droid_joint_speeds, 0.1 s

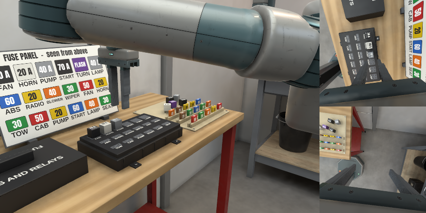R joints -4 119 24 116 -56 93 -145, 412 -439 1156, 0 0 -100, 0 -100 0, 128. L joints 105 51 -99 112 -80 89 -28, 554 271 977, 0 0 -100, 100 3 0, 36. Torso joints 650. Base. Camera -34 766 1212, 62 -72 -31, -76 -65 1

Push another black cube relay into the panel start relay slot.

[0.01, 0.00, 0.00, 0.01, 0.00, 0.00, 0.01, 0.00, -0.02, -0.49, 0.10, -0.22, 0.07, 0.00, 0.24, 0.71, 0.000, 0.000, 0.000, 0.00]
